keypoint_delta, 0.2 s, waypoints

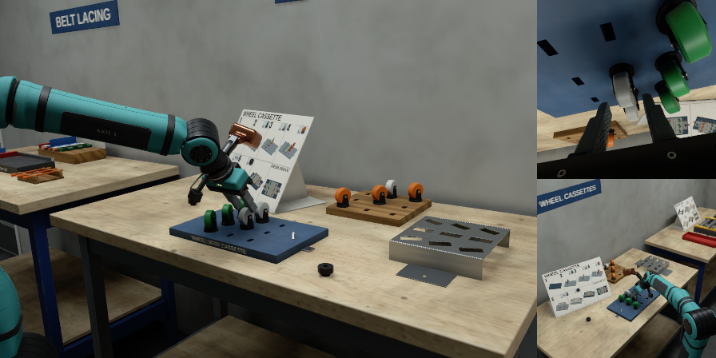R -73 339 1175, 37 80 47, -78 0 62, 40. Camera 420, -1 23 97, 100 4 0

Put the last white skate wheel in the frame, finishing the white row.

R514459507501499499501500499
